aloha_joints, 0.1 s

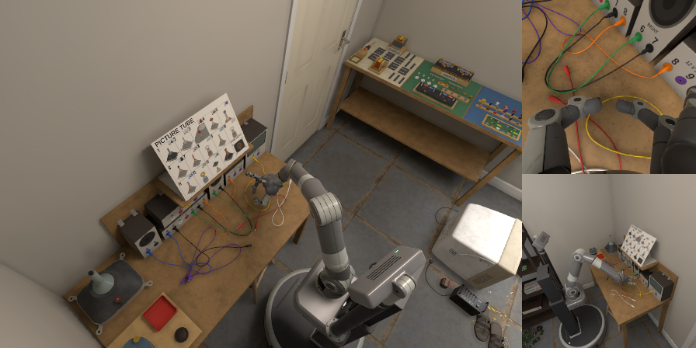R joints -2 21 -36 111 42 72 -49, 611 -103 95, 43 46 -77, 77 -63 5, 21, tips 0 -23 158, 30 125 157, 0 21 160, -30 125 157. Torso joints 532. Camera 117 593 1460, 33 -49 -81, -77 -63 7
[-0.041, 0.375, -0.629, 1.930, 0.733, 1.255, -0.863, 0.14, 0.000, -0.023, 0.158, 0.030, 0.125, 0.157, 0.000, 0.021, 0.160, -0.030, 0.125, 0.157, 0.532]

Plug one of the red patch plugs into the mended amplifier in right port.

[-0.071, 0.347, -0.592, 1.978, 0.685, 1.304, -1.010, 0.13, 0.000, -0.023, 0.158, 0.030, 0.126, 0.156, 0.000, 0.021, 0.160, -0.030, 0.125, 0.157, 0.532]
